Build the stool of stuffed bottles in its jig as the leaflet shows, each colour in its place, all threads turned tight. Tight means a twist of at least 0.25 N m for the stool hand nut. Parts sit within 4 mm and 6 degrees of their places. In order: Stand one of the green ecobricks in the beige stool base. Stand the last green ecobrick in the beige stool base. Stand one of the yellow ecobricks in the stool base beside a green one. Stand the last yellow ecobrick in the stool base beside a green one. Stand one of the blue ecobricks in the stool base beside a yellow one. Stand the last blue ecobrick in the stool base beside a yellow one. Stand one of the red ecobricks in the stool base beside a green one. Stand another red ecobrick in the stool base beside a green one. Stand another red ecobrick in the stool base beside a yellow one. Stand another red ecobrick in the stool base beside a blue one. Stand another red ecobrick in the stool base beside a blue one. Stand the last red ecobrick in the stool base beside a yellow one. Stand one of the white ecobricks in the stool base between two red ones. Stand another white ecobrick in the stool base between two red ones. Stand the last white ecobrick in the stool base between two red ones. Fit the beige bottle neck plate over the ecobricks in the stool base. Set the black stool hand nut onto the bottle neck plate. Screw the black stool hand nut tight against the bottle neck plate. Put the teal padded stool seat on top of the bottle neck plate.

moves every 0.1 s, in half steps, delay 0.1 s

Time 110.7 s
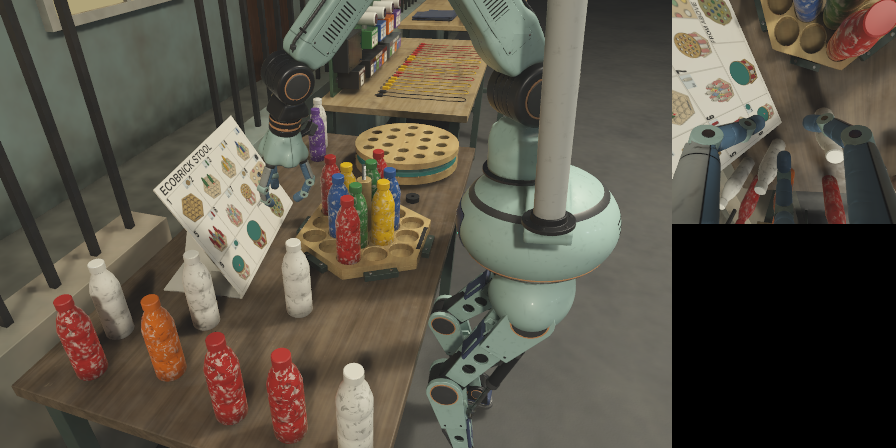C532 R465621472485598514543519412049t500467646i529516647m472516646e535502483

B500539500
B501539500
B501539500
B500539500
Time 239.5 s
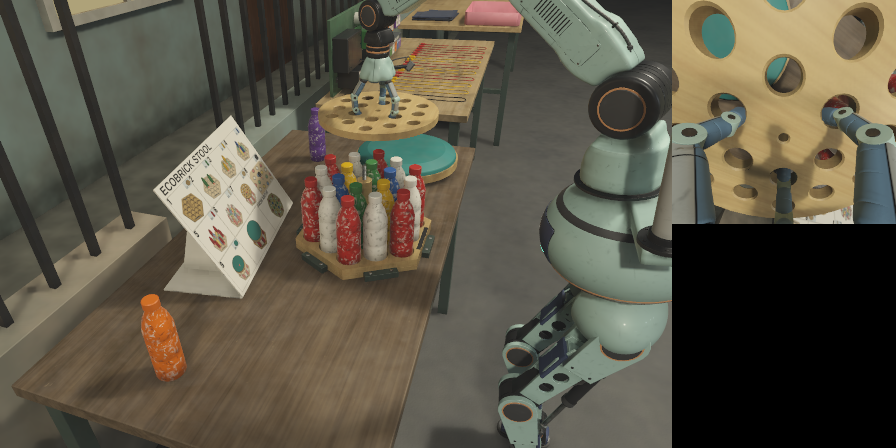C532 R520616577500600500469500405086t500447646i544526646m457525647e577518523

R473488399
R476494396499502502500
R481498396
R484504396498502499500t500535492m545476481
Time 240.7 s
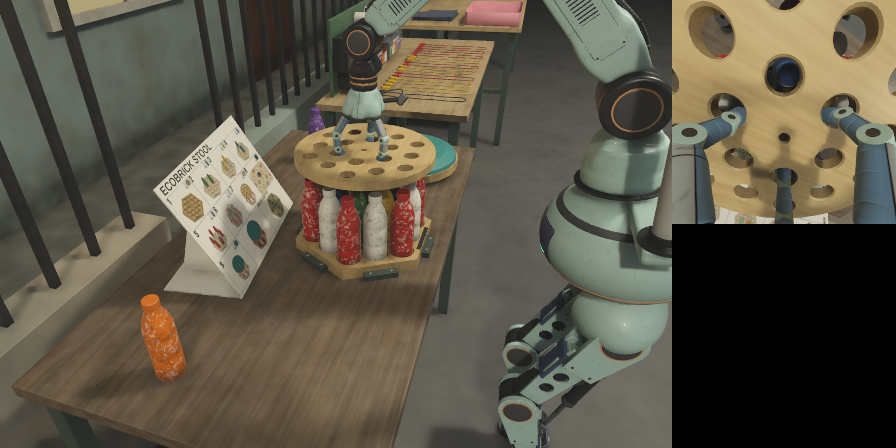C532 R509618518499600500467500406086t500447646i545526646m457525647e576505495

hold
hold
R500496500
hold
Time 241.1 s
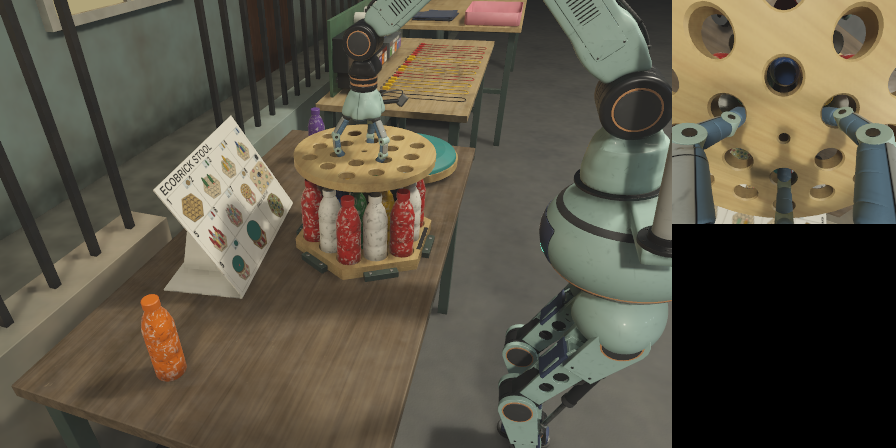C532 R509618517499600500467500406086t500447646i545526646m457525647e576505495

hold
R501498498
R502502496498500499500
R500506496
R500506496
R500506496
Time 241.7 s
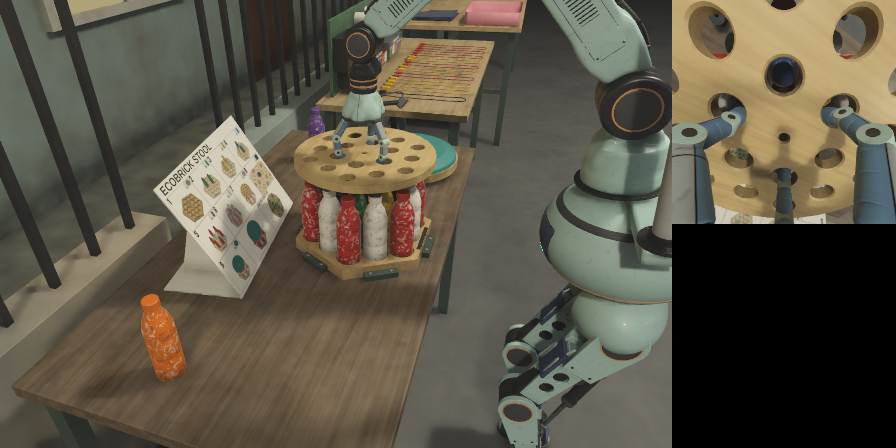C532 R509620517500600499467499406086t500447646i545526646m457525647e576506495

R502506496
R503508499
R500508500
R500508500
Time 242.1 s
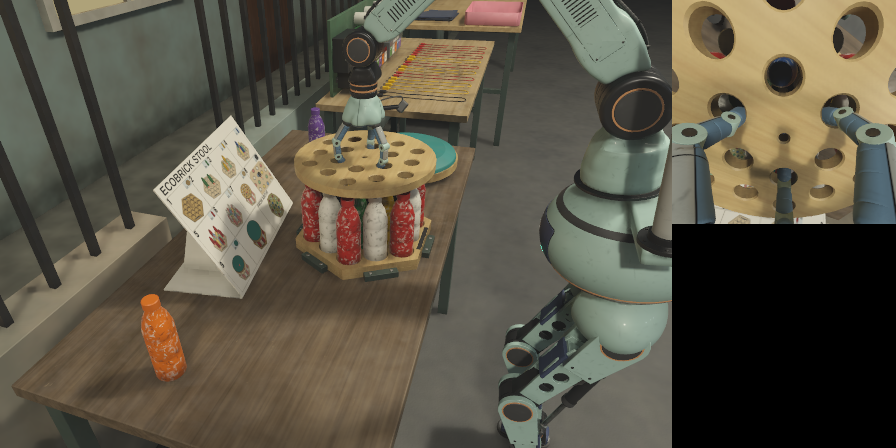C532 R510622516500600499467499406086t500447646i545526646m457525647e575507495

R500506500
R501508498
R501512498
R501510498
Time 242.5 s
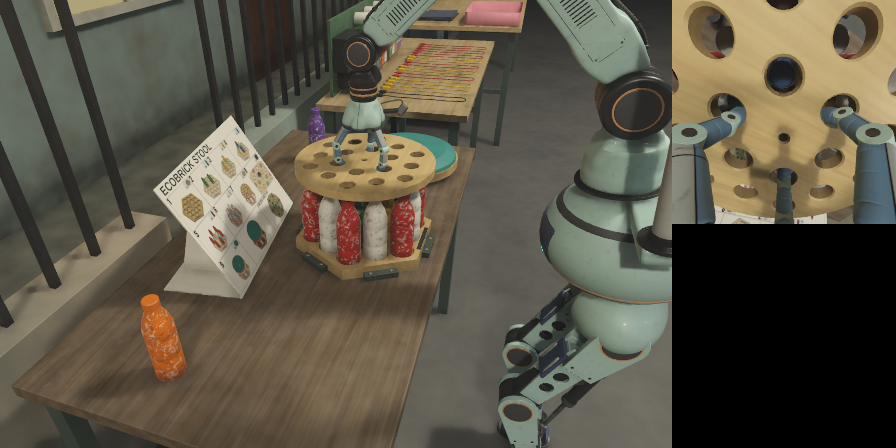C532 R509624516500600499467499406086t500447646i545526646m457525647e574508496

R501508498
R501508498
R501510498i454475482
R501510498
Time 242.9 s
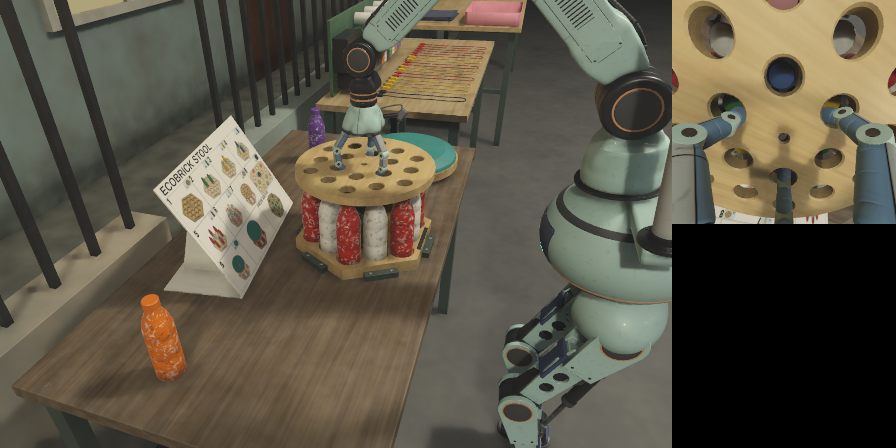C532 R509627516500600499467499406086t500447646i545526646m457525647e572509496

R501508498
R501508498
R500496500
hold
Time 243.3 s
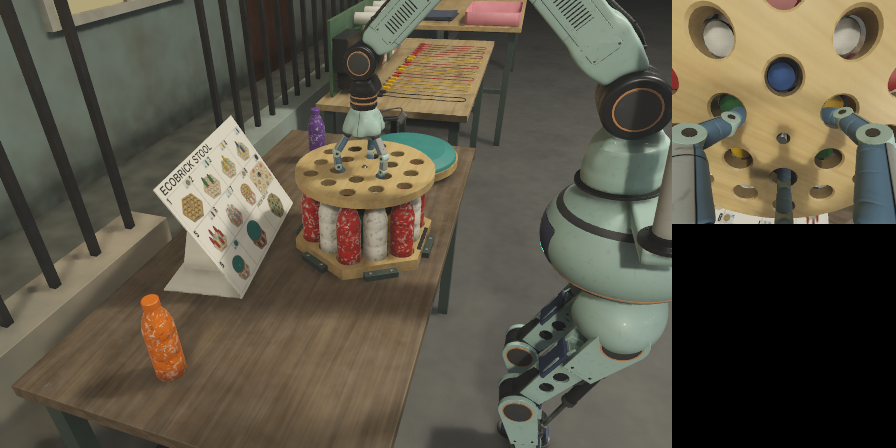C532 R509628516499600499467499406086t500447646i544526646m457525646e572509496

hold
hold
hold
hold
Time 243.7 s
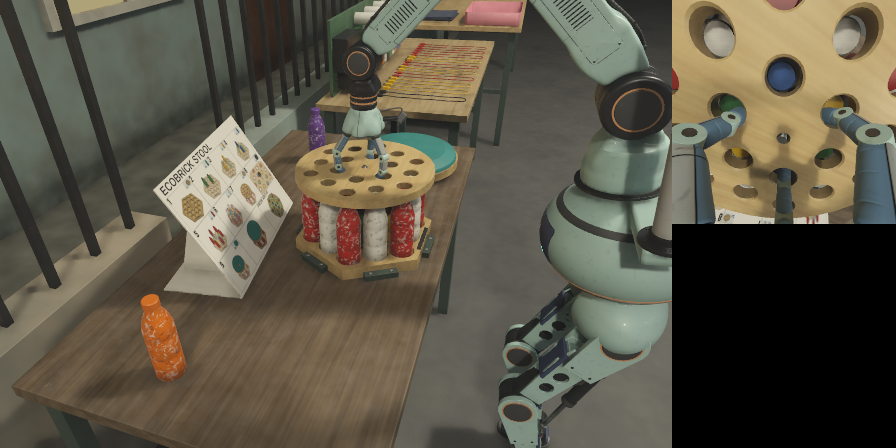C532 R509628516500600499467499406086t500447646i544526646m457525647e572509496

R501500498t500520498i473485494m527486494
Rt500502500i497498500m503499500
Rt500498500i502501500m498501500
Rt500496500i503502500m497502500
Rt500495500i505503500m494504500
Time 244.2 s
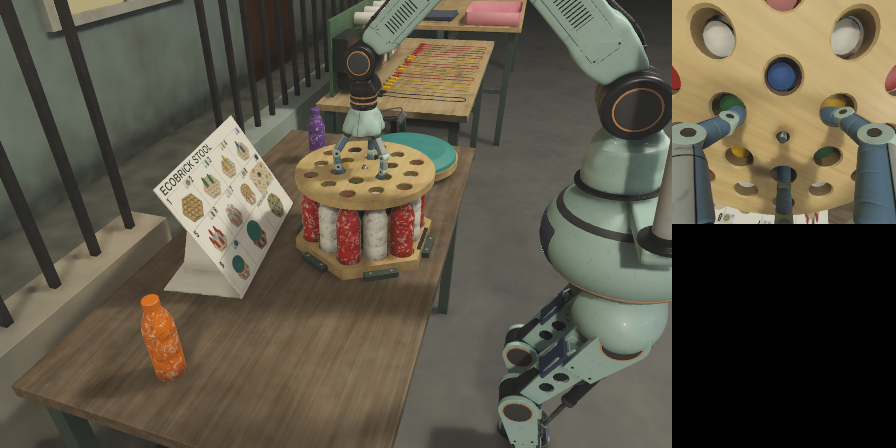C532 R509628516500600499467499406090t500445646i546527646m455526647e572509496

Rt500496500
Rt500499500
hold
hold
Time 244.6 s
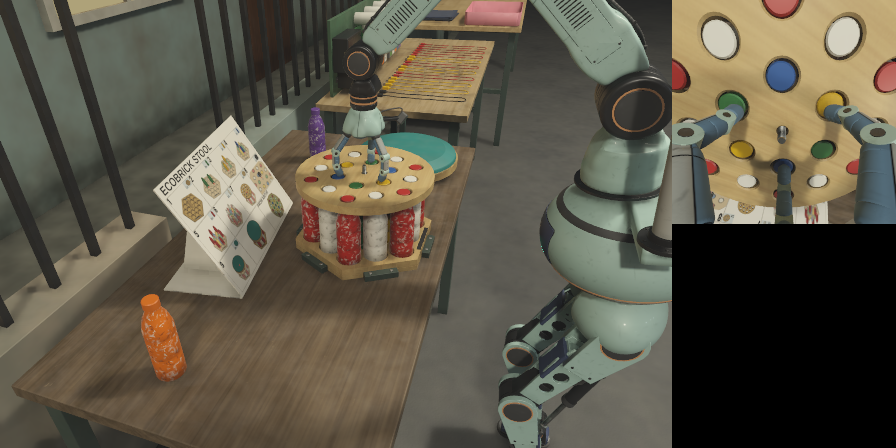C532 R509628516500600499467499406100t500442646i550529646m450529647e572509496

hold
R503476504t500513500i491494500m509495500
R509454512500502500500t500514500i489494500m510494500
R528456536500506500500i489494500m510494500
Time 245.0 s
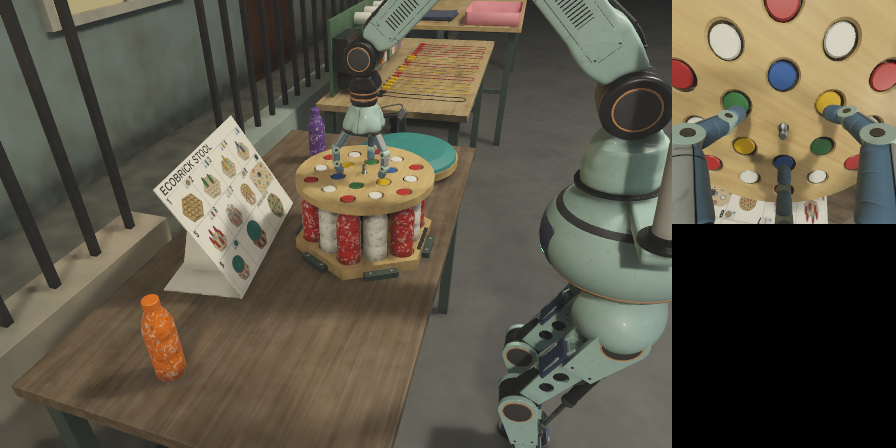C532 R510625517500600499467499406091t500448647i547527647m453527647e573508496

R549468561501512498500t500511500i490494500m510494500
R561484576501516498500t500502500i496498500m504498500
R565498581500516500500t500514497i482489496m518489496
R566504584500516500500t500503500i496497500m504497500
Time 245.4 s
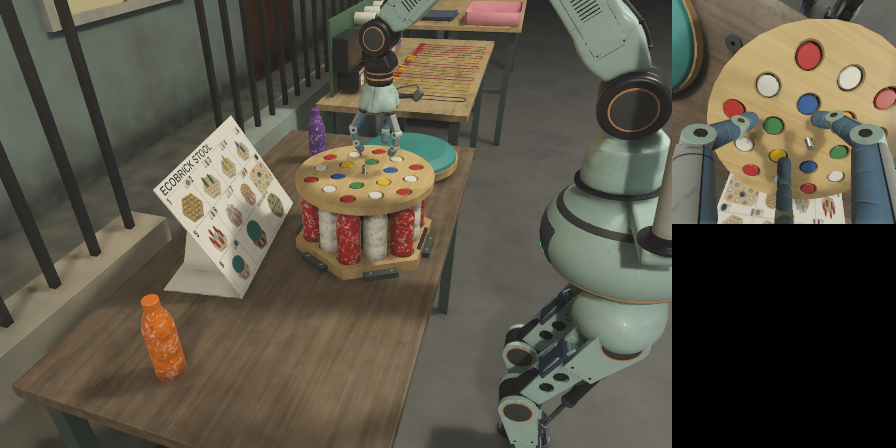C532 R521619530500600499458499409068t500459647i537521647m463522647e580503499

R565506581501516498500t500512498i486492497m514492497
R565506581501516498500t500497502i504503502m496502502
R565510581501518498500t500497501
R563524577501518498500
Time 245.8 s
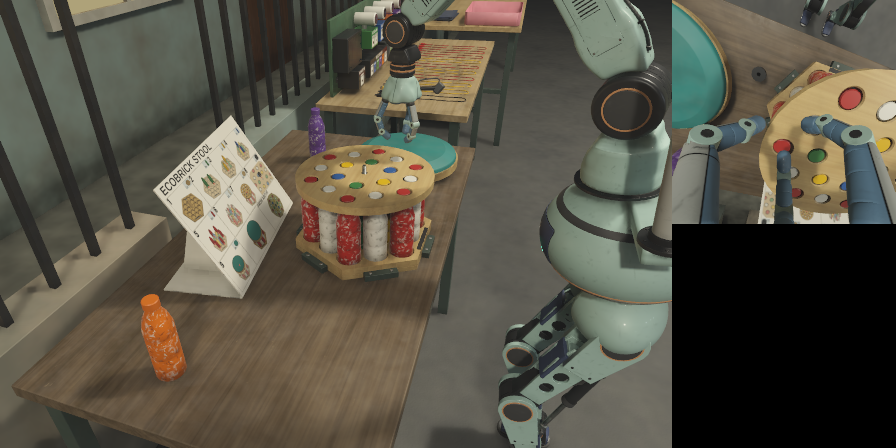C532 R535620548500600499447499415049t500466646i528516646m472516646e586502506

R556544569503516499500m497502500
R540570549503512499500
R522590526501506498500i501500500
R510600510500504500500
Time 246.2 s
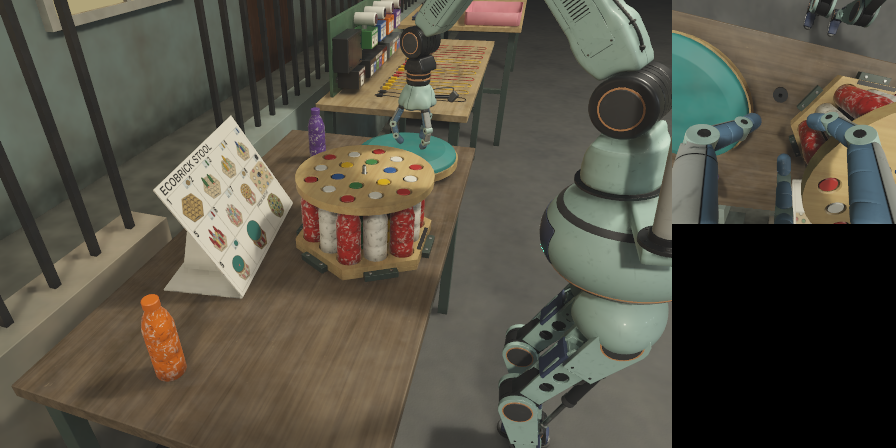C532 R546633561500600499438500421059t500462647i532519647m467519647e587507516

R503602504
R500592500
R499582497
R498560499502502501500
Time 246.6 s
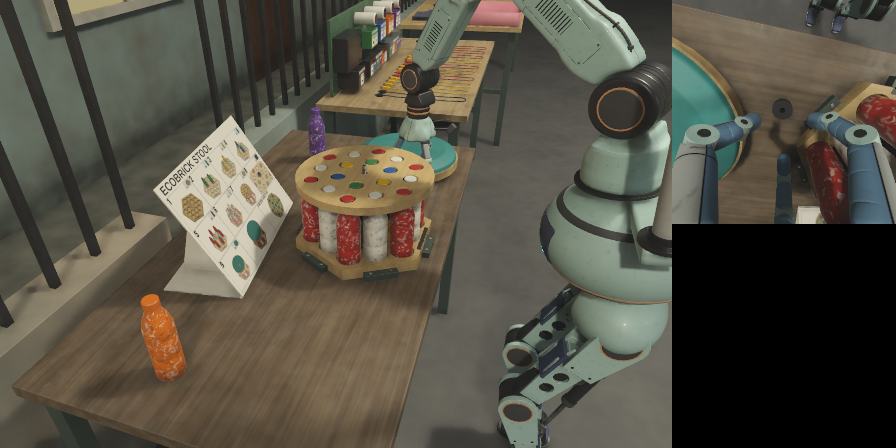C532 R546654562500600499437500422059t500462647i533519647m467519646e579519525

R500540500
R501520498
hold
hold
